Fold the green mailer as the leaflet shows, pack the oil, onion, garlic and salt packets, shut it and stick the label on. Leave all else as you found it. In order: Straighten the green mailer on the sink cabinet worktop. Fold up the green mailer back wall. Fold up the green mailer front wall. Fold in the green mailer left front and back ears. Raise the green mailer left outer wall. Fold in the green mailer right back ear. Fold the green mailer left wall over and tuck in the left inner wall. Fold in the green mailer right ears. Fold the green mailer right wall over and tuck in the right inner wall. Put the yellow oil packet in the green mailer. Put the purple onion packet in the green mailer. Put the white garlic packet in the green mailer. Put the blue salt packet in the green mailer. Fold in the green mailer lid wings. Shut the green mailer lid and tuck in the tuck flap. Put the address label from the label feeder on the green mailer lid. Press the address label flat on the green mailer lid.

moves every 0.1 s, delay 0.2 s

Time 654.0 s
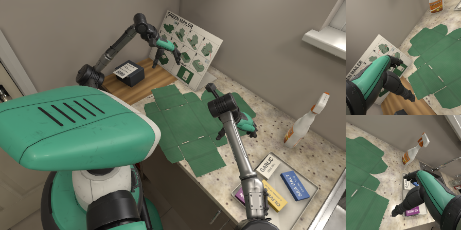C549 R564651362501600500595499533096t515488623i521606624m504606625r487607622l472604602e551624271 L502645453500600500405500469096t515512623i521394624m504394625r487393622l472396602e418654434

hold
B499499503
B498497511
B495494522
R499499499 L499499499 B493491533
B491488544
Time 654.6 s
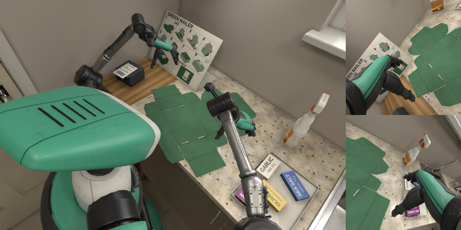C549 R561651365501600500593499536096t515488623i521606624m504606625r487607622l472604602e552624273 L497645453500600499406500465096t515512623i521394624m504394625r487393622l472396602e413653431

B489485553
B487483561
B486481567
B485480572
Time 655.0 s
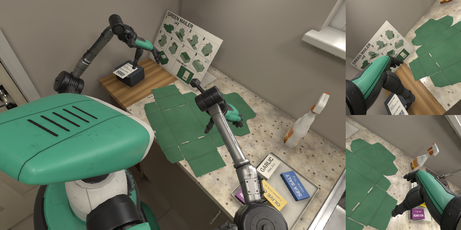C549 R551651372501600500588499548096t515488623i521606624m504606625r487607622l472604602e554624279 L475645452500600499412500453096t515512623i521394624m504394625r487393622l472396602e399653421

B485479576
B485478578
B484478578
B484478576
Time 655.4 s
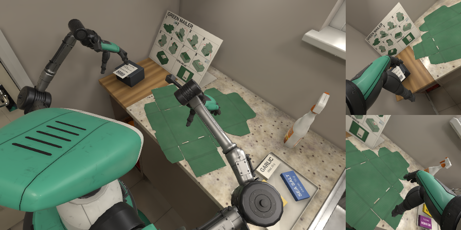C549 R532651382501600500575499566096t515488623i521606624m504606625r487607622l472604602e556624292 L440645443500600500424500435096t515512623i521394624m504394625r487393622l472396602e373654397

B485479572
B487481567
B488484561
B489486553
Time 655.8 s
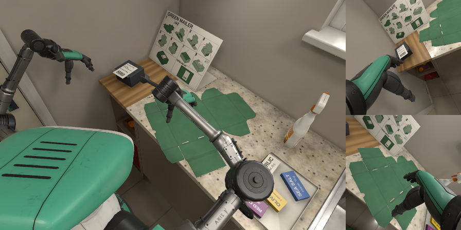C549 R511650387501600501558499581096t515488623i521606624m504606625r487607622l472604602e554624305 L408645426500600500441500419096t515512623i521394624m504394625r487393622l472396602e353654366

B491488543
B493491533
B495494522
B498497511
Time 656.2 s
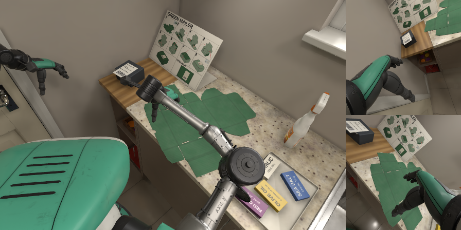C549 R496650389500600501545499590096t515488623i521606624m504606625r487607622l472604602e551624316 L388645410500600500454500411096t515512623i521394624m504394625r487393622l472396602e342654338

hold
hold
hold
hold
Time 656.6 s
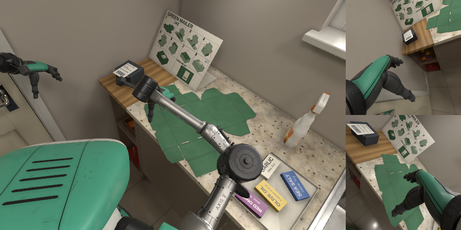C549 R494651389500600501543499590096t515488623i521606624m504606625r487607622l472604602e551624317 L386645408500600500456500410096t515512623i521394624m504394625r487393622l472396602e341654335

hold
hold
R498501501500500501500
R495503501500499503500
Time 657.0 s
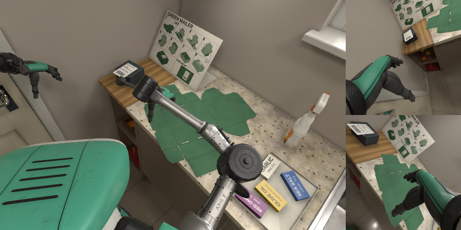C549 R494650389500600501543499590096t515488623i521606624m504606625r487607622l472604602e551624317 L386645408500600500456500410096t515512623i521394624m504394625r487393622l472396602e341654335

R492504501500499505500e502502499
R489505501501499508500e503501498
R486507501501498510500e503500498
R483509501500498512500e503501498
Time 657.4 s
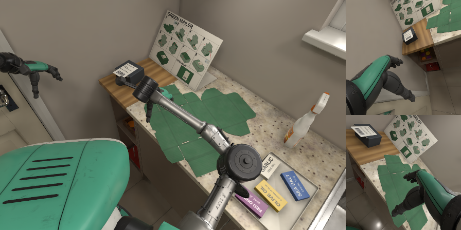C549 R491652390495600501542501591096t515488623i521606624m504606625r487607622l472604602e551624317 L386645408500600500456500410096t515512623i521394624m504394625r487393622l472396602e341654335

R480508501500498514500e502502499
R477508501500498516500e504504498
R475509499499499519500e504504498
R473506498499500521500e505504497
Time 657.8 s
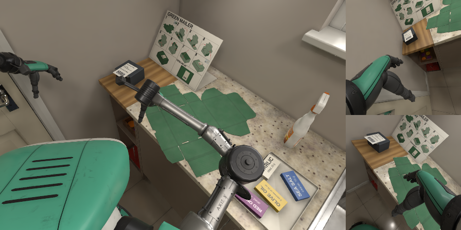C549 R482656391476597502538508592096t515488623i521606624m504606625r487607622l472604602e552625316 L386645408500600500456500410096t515512623i521394624m504394625r487393622l472396602e341653335

R471504498498500523500e505505497
R470503496497500526500e506508497
R469499495496502528500e507507496
R470496495494503530500e505506497
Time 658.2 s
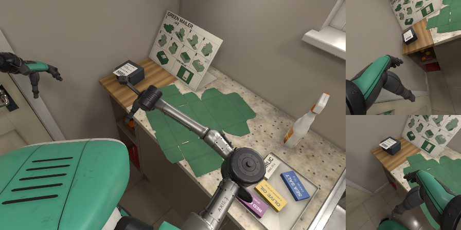C549 R469658390446584500532521592096t515488623i521606624m504606625r487607622l472604602e554627315 L386645408500600500456500410096t515512623i521394624m504394625r487393622l472396602e341653335

R472491495493504532500e507506495
R475487495491505534500e507506495
R479484496489506536500e507507495
R485480499488508538500e508508494
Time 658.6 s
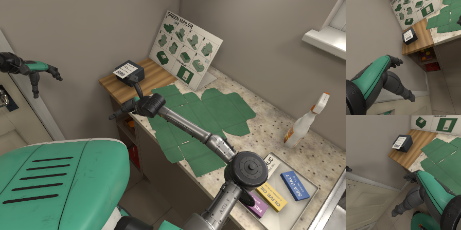C549 R454655388414551497522541588096t515488623i521606624m504606625r487607622l472604602e556629314 L386645408500600500456500410096t515512623i521394624m504394625r487393622l472396602e341653335

R491476502487509539500e508508494
R499474506486510540500e509508493
R508475509485511541500e507508494
R518471513481513545500
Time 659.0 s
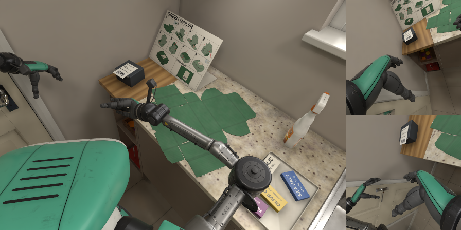C549 R448643389400496505501563578096t515488623i521606624m504606625r487607622l472604602e559632311 L386645408500600500456500410096t515512623i521394624m504394625r487393622l472396602e341654335

R527464517472513550500
R529460518463510551500
R529461518460505549500
R528466516460502549500
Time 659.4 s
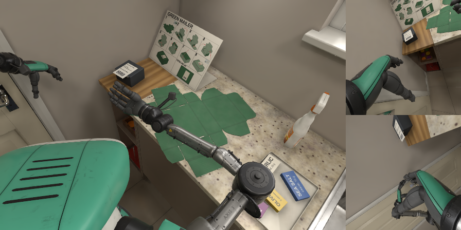C549 R458627396429438534463574557096t515488623i521606624m504606625r487607622l472604602e562636308 L386645408500600500456500410096t515512623i521394624m504394625r487393622l472396602e341654335

R528474515460501549500
R527480512461500549500
R525485510462499548500
R523491507462498548500
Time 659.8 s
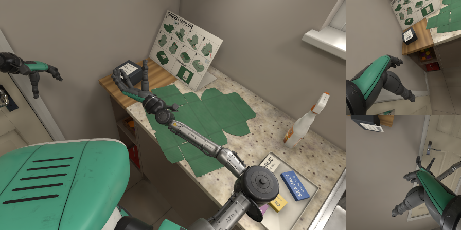C549 R474612405488441580410541516096t515488623i521606624m504606625r487607622l472604602e564636306 L386645408500600500456500410096t515512623i521394624m504394625r487393622l472396602e341654335

R519495504463497548500
R515498500464496547500
R511500497465496545500
R511502495465498544500e504500495
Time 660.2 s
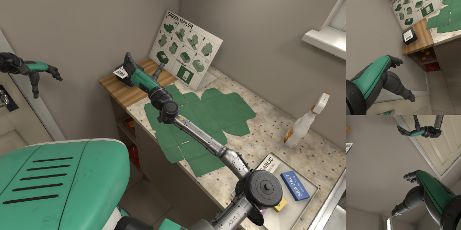C549 R484612408509493599404473507096t515488623i521606624m504606625r487607622l472604602e566638304 L386645408500600500456500410096t515512623i521394624m504394625r487393622l472396602e341654335

R516508496464502542500
R523518498464507539500
R528528498463511535500
R531536496462513531500e505511492
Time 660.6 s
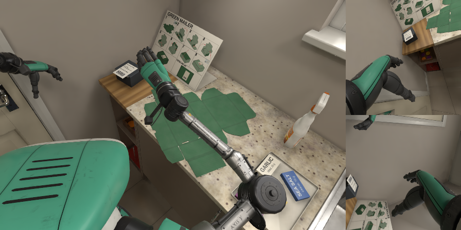C549 R491618405498547588439429536096t515488623i521606624m504606625r487607622l472604602e568639301 L386645408500600500456500410096t515512623i521394624m504394625r487393622l472396602e341654335

R532542491462514525500e505513492
R531545485463514519500e505512492
R528544479465513515500e504511492
R523540475467512512500e503509493
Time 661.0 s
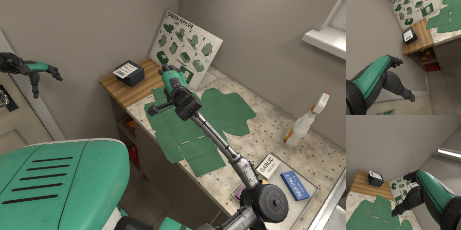C549 R504637400484584552480445581096t515488623i521606624m504606625r487607622l472604602e570644298 L386645408500600500456500410096t515512623i521394624m504394625r487393622l472396602e341654335

R519536472469510509500e503508494
R515531470471507508500e502508495
R513525470474506507500e502507495
R511520470476505505500e502505495
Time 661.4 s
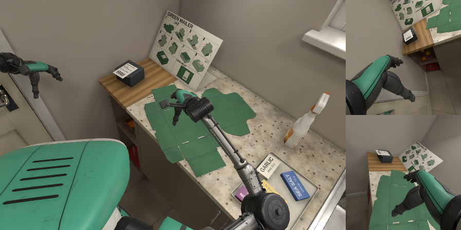C549 R511653388474595518499481598096t515488623i521606624m504606625r487607622l472604602e571648295 L386645408500600500456500410096t515512623i521394624m504394625r487393622l472396602e341654335

R508516471479503504500e501504496
R507511475482502503500e501504496
R506509478485501503500e501503497
R504507482487501502500e501503498
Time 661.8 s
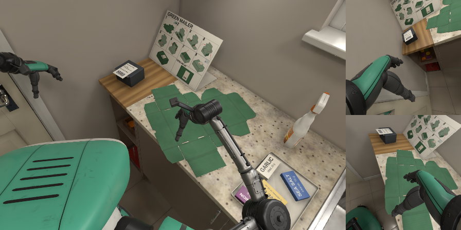C549 R515662373464592485506519598096t515488623i521606624m504606625r487607622l472604602e572651291 L386645408500600500456500410096t515512623i521394624m504394625r487393622l472396602e341653335

R503505486490500501500e500502499
R502502489493500501500e500502499
R502501493496500501500
R501501497498500500500
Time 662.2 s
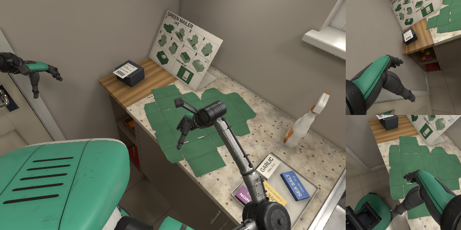C549 R516664365461587471507534594096t515488623i521606624m504606625r487607622l472604602e573652290 L386645408500600500456500410096t515512623i521394624m504394625r487393622l472396602e341653335

hold
hold
hold
hold
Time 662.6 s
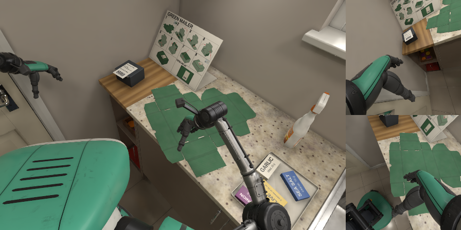C549 R516664365461587470507535593096t515488623i521606624m504606625r487607622l472604602e573652290 L386645408500600500456500410096t515512623i521394624m504394625r487393622l472396602e341654335

L500500500
L499502501499500499500
L497506503498500498500
L495510504498500496500e503510501
L495514506497500494500e505515503
L496518508496501493500e507517505
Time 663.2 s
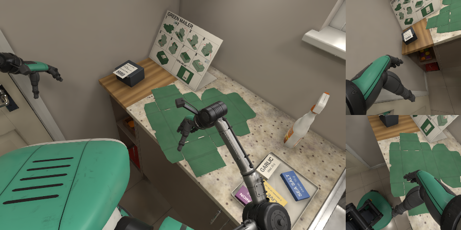C549 R516664365461587470507535593096t515488623i521606624m504606625r487607622l472604602e573652290 L385647409502600498456499410096t515512623i521394624m504394625r487393622l472396602e342655335

L498523510495501492500e508518505
L502526511494502491500e511520508
L507530512493504491500e514522511
L515532514493506490500e517523514
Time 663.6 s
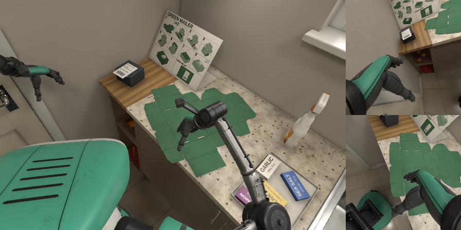C549 R516664365461587470507535593096t515488623i521606624m504606625r487607622l472604602e573652290 L385655413513599490455497411096t515512623i521394624m504394625r487393622l472396602e345664337

L523533516493508489500e521523517
L532532517494509490500e525522520
L542530517495511491500e528519523
L552526516495514491500e532516526
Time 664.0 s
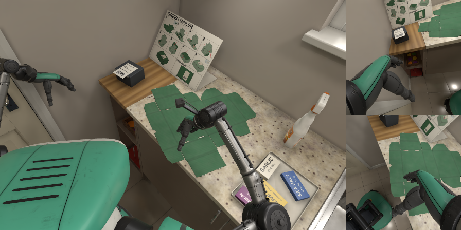C549 R516664365461587470507535593096t515488623i521606624m504606625r487607622l472604602e573652290 L393669418526594477445495416096t515512623i521394624m504394625r487393622l472396602e355673345

L559521514496516492500e535511529
L565515512497517494500e537506529
L569509510498517496500
L570502506500518498500
